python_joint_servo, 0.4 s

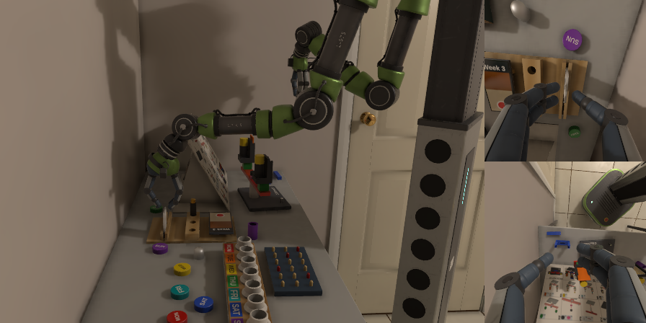R joints -7 4 127 -29 -100 -146, 483 -222 367, 0 0 -100, -77 64 0, 35, tips 0 -27 145, 12 25 146, -12 26 147. L joints 27 9 76 -11 -46 -162, 523 465 109, 0 -1 -100, 76 65 0, 18, tips 0 18 146, 12 -17 146, -12 -17 147. Torso joints 803. Base. Camera -334 1276 578, 56 -78 -28, -81 -59 2
right.servo_j([-0.127, 0.077, 2.213, -0.499, -1.747, -2.549])
right.gripper.move(0.035)
right.move_thumb(0.000, -0.027, 0.145)
right.move_index(0.012, 0.025, 0.146)
right.move_middle(-0.012, 0.026, 0.147)
left.servo_j([0.475, 0.161, 1.322, -0.200, -0.811, -2.821])
left.gripper.move(0.018)
left.move_thumb(0.000, 0.018, 0.146)
left.move_index(0.012, -0.017, 0.146)
left.move_middle(-0.012, -0.017, 0.147)
torso.move(0.803)
base.move(0.000, 0.000, 0.000)

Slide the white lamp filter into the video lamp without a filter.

right.move_middle(-0.012, 0.026, 0.146)
left.servo_j([0.477, 0.169, 1.253, -0.209, -0.740, -2.803])
left.move_middle(-0.012, -0.017, 0.146)
